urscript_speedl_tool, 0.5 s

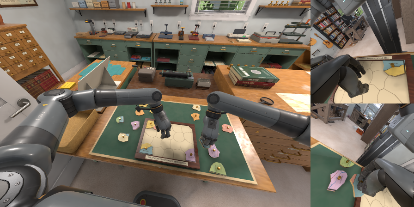R 269 522 252, 0 100 0, -34 1 -94, 2, tips 17 37 123, 24 57 124, 6 53 125, -14 43 56. L 31 530 298, 0 100 -2, -57 2 82, 27, tips 17 -25 123, 26 -69 124, 6 -68 124, -13 -40 66. Base. Camera 1440, 0 71 71, 100 0 0

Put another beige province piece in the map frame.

speedl(in_tool([-0.272, 0.119, 0.003, 0.00, -0.02, -1.38]), a=5) # right
rq_move(255) # right
set_thumb([0.000, 0.000, 0.000]) # right
set_index([-0.002, -0.001, 0.000]) # right
set_middle([0.000, 0.000, 0.000]) # right
set_ring([0.000, 0.000, 0.000]) # right
speedl(in_tool([0.113, 0.258, 0.011, -0.03, -0.03, -0.43]), a=5) # left
rq_move(182) # left
set_thumb([0.000, 0.000, 0.000]) # left
set_index([0.000, 0.000, 0.000]) # left
set_middle([0.000, 0.000, 0.000]) # left
set_ring([0.000, 0.000, 0.000]) # left
set_base([0.000, 0.000, 0.000])
